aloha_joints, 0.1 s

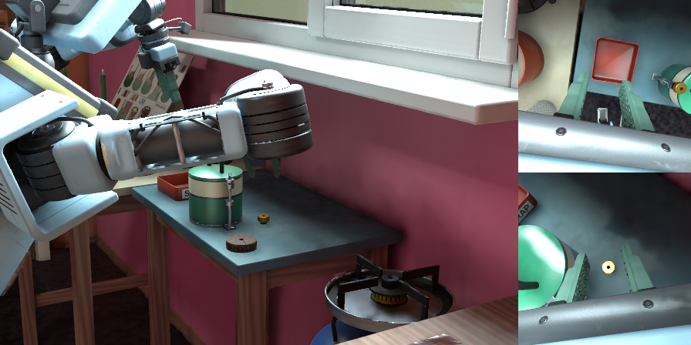R joints 148 51 -107 118 -101 47 29, 577 -141 855, 50 41 -76, 69 -72 6, 40. L joints 141 38 -74 101 93 -103 -127, 554 175 969, 27 -5 -96, -17 -99 0, 38. Torso joints 235. Base. Camera -342 -1289 1255, 60 76 -26, 79 -62 1
[2.460, 0.663, -1.283, 1.757, 1.616, -1.796, -2.210, 0.34, 2.576, 0.885, -1.871, 2.058, -1.767, 0.827, 0.515, 0.36, 0.235, 0.000, 0.000, 0.000]

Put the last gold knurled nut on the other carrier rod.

[2.459, 0.663, -1.284, 1.757, 1.616, -1.796, -2.211, 0.34, 2.515, 0.850, -1.858, 1.921, -1.480, 0.845, 0.014, 0.36, 0.235, 0.000, 0.000, 0.000]
